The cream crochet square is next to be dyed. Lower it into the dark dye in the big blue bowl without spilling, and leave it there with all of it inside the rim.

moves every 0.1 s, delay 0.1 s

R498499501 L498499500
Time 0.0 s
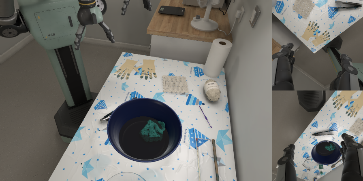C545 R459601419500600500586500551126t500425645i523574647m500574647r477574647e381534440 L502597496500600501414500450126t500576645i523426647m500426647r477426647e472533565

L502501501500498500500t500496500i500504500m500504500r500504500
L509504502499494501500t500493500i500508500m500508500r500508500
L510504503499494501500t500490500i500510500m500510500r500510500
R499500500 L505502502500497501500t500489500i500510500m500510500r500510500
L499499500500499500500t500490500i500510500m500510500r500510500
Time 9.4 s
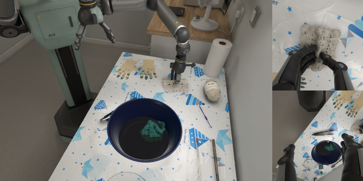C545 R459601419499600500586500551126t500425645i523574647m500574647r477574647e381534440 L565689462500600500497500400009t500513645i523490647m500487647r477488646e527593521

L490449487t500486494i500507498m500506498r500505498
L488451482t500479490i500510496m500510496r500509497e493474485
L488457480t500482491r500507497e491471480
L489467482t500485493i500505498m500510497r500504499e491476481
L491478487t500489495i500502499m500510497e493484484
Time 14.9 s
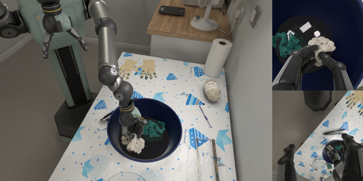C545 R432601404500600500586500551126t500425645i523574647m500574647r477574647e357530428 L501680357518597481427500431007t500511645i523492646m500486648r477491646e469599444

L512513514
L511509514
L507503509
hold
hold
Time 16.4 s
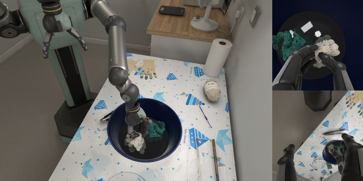C545 R432600404500600500586500550126t500425645i523574647m500574647r477574647e357530428 L506686362518597481427500431007t500511645i523492646m500486648r477491646e478598448

L499501502t500515500i500484501m500489500r500485501
Lt500521499i500484500m500484499r500483500
L499498502t500520500i500483500m500484499r500483500
L499495502t500513499i500487499
L500490502i500491500
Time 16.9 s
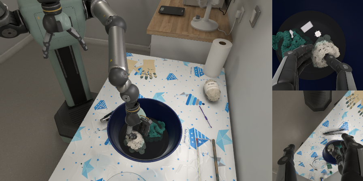C545 R432600404500600500586500550126t500425645i523574647m500574647r477574647e357530428 L506686362518597481427500431039t500529645i523475647m500471647r477473647e478598448

L500484502m500498500r500497500
L499478502
L499477502t500501500
L499484502
hold
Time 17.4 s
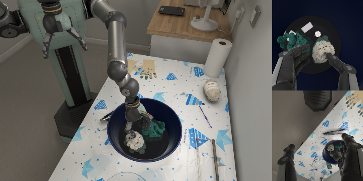C545 R432600404500600500586500550126t500425645i523574647m500574647r477574647e357530428 L506677362518597481427500431047t500533645i523469647m500468647r477469647e478592449

hold
hold
hold
L498499501t500497500i500504500m500504500r500504500
L497499499t500495500i500505500m500505500r500505500
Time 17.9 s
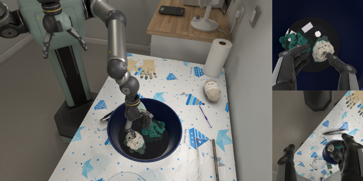C545 R432601404500600500586500550126t500425645i523574647m500574647r477574647e357530428 L506676362518597481427500431047t500533645i523469647m500468647r477469647e478592448

L496499497i500505500m500505500r500505500
L496499497t500495500i500505500m500505500r500505500
L495500497t500495500i500505500m500505500r500505500
L496500498t500495500i500505500m500505500r500505500e487513493
L496501498t500495500i500505500m500505500r500505500
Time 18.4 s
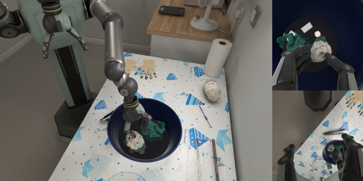C545 R432600404500600500586500550126t500425645i523574647m500574647r477574647e357529428 L505677359518597481427500431034t500527645i523476647m500475647r477476647e473595446

L497501499t500495500i500505500m500505500r500505500
L497503501t500496500i500505500m500505500r500505500
L498504502t500496500i500505500m500505500r500505500
L499508502t500496500i500505500m500505500r500505500
L500510502t500496500i500505500m500505500r500506500
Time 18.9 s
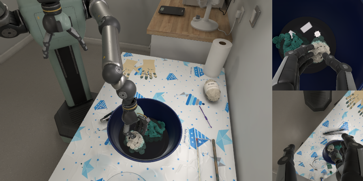C545 R432600404500600500586500550126t500425645i523574647m500574647r477574647e357529428 L503679358518597481427500431021t500521645i523483647m500482647r477483647e471598445

L499513502t500496500i500505500m500505500r500506500
L499513503t500496500i500505500m500505500r500505500
L499512503t500496500m500504500
L499512503t500496500
L499510502t500496500
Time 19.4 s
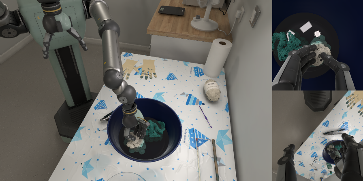C545 R432600404500600500586500550126t500425645i523574647m500574647r477574647e357529428 L503686358518597481427500431009t500516645i523489647m500489647r477489647e470603444

L500506502t500496499i500503499m500503499r500503499
L499503503t500488495i500508497m500508497r500508497
Lt500482491i500512495m500511495r500512495
Lt500487494i500508497m500509497r500508497
Lt500491496i500503499m500508497r500503499
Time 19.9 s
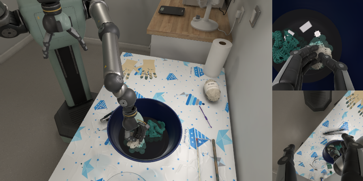C545 R432600404500600500586500550126t500425645i523574647m500574647r477574647e357529428 L504689358518597481427500431000t500508642i523498644m500490647r477498644e470604444

Lt500497499i500499501m500508497r500499501
Lt500502502i500497502m500504499r500498502
Lt500504502i500497502m500504499r500497502
L499501503t500506502i500494502m500501499r500494502
L499504503t500515503i500485502m500490500r500485502
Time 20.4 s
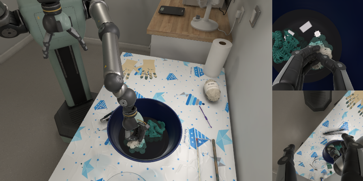C545 R432600404500600500586500550126t500425645i523574647m500574647r477574647e357529428 L504689358518597481427500431000t500506642i523497645m500492647r477497645e470605444

L499505502t500521503i500476502m500479500r500477502
L499503502t500524502i500480501m500482501r500481501
L499498502i500482500m500482500r500482500
L499495503t500514500m500487500
L499490503i500494500m500489500
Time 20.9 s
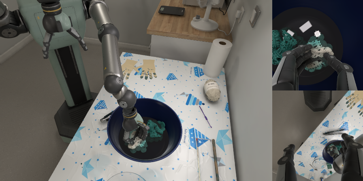C545 R432601404500600500586500550126t500425645i523574647m500574647r477574647e357529428 L504690358518597481427500431039t500530645i523472647m500472647r477474647e470605444

L500484503t500503500m500497500
L500476503t500499500m500501500
L499469503
L499473503t500499500
hold
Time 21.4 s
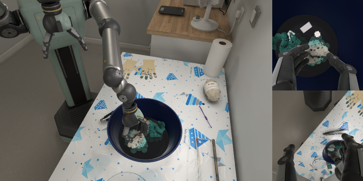C545 R432600404500600500586500550126t500425645i523574647m500574647r477574647e357529428 L504679358518596481427500431048t500534645i523468647m500467647r477469646e471597445

L499497503
hold
Lr500499500
L499493503t500504500i500496500m500497500r500496500
R499499502 L499483503t500507500i500492500m500493500r500492500
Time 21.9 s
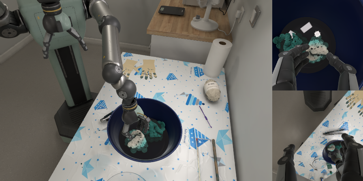C545 R432601404500600500586500550126t500425645i523574647m500574647r477574647e357529428 L503677358518597481427500431048t500534645i523468647m500468647r477468646e471596445

L501471504t500510500i500489500m500490500r500490500
L502461506t500512500i500488500m500488500r500488500
L504456511t500513500i500488500m500488500r500488500
L507455517t500513500i500488500m500488500r500488500
L513459525t500513500i500488500m500488500r500488500
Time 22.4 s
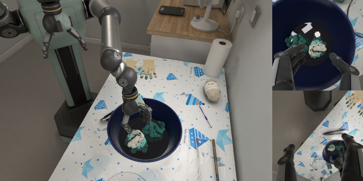C545 R432600404500600500586500550126t500425645i523574647m500574647r477574647e357529428 L505659361518596481427500431075t500547645i523454647m500454647r477454647e475582450

L517465531t500513500i500488500m500488500r500488500
L519472535t500512500i500488500m500488500r500488500
L519480536t500513500i500488500m500488500r500488500
L517486531t500514500i500489500m500488500r500490500
L512492522t500514500i500489500m500489500r500488500
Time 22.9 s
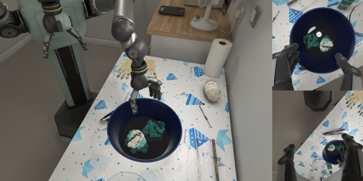C545 R432600405500600500586500550126t500425645i523574647m500574647r477574647e357529428 L515643378518597481427500431111t500564645i523436647m500436647r477436647e493567467

L506496513m500492500r500493500
Lr500495500
Li500499500m500499500
Lt500499500
hold
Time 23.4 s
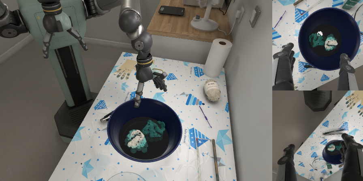C545 R432600404500600500586500550126t500425645i523574647m500574647r477574647e357529428 L518642382518597481427500431126t500577645i523426647m500426647r477426647e495566470

hold
hold
hold
L499499500
hold
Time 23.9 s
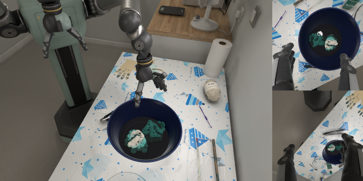C545 R432600405500600500586500551126t500425645i523574647m500574647r477574647e357529428 L518642382518597481427500431126t500575646i523426647m500426647r477426647e495566469

hold
hold
hold
hold
hold
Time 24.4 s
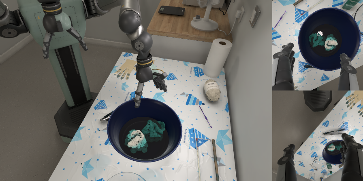C545 R432600405500600500586500550126t500425645i523574647m500574647r477574647e357529428 L518642382518597481427500431126t500575645i523426647m500426647r477426647e495566469

hold
hold
hold
hold
hold
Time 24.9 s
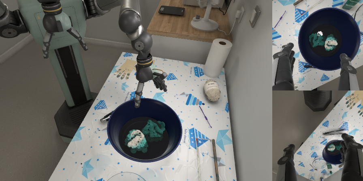C545 R432600405500600500586500550126t500425645i523574647m500574647r477574647e357529428 L518642382518597481427500431126t500575645i523426647m500426647r477426647e495566469

hold
hold
hold
hold
hold
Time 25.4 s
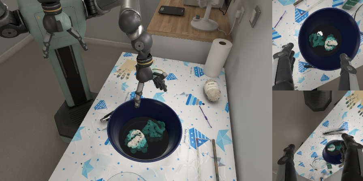C545 R432600405500600500586500550126t500425645i523574647m500574647r477574647e357529428 L518642382518597481427500431126t500575645i523426647m500426647r477426647e495566469

done
